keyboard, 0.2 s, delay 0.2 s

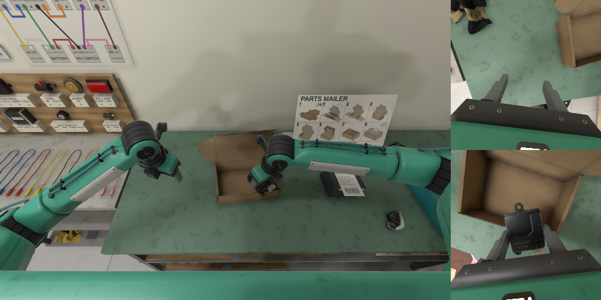R 129 603 357, -9 98 15, 84 0 55, 63. L -186 536 338, 6 99 16, 95 0 -32, 67. Base. Head 0 50. Camera 737, 0 77 64, 100 0 0

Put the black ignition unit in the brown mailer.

R> a40 f2 w17 x10
